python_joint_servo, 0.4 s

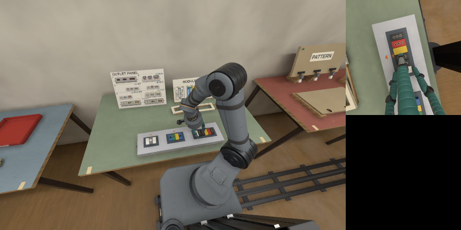R joints 57 -90 26 131 -40 44 106, 382 -84 77, 0 -34 -94, -87 -47 17, 60. Torso joints 754. Base. Camera 15 156 762, 62 -11 -78, -17 -99 0
arm.servo_j([1.002, -1.567, 0.448, 2.288, -0.695, 0.768, 1.848])
arm.gripper.move(0.060)
torso.move(0.754)
base.move(0.000, 0.000, 0.000)

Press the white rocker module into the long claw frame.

arm.servo_j([0.990, -1.554, 0.411, 2.288, -0.684, 0.807, 1.809])
